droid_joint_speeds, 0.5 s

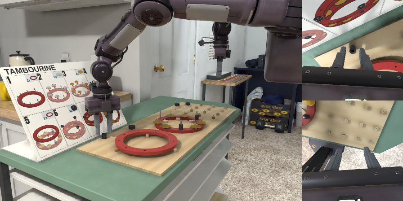R joints 140 66 -132 127 -82 18 127, 379 -289 195, 0 0 -100, 32 -95 0, 51. L joints 97 25 -127 61 -63 22 99, 609 253 38, 0 0 -100, -50 -87 0, 31. Torso joints 768. Base. Camera 24 887 334, 51 -83 -22, -85 -52 0

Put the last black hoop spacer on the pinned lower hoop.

[0.00, 0.00, 0.00, 0.00, 0.00, 0.00, 0.00, 0.54, -0.05, 0.00, 0.00, -0.02, 0.04, -0.02, 0.00, 0.71, 0.000, 0.000, 0.000, 0.000]
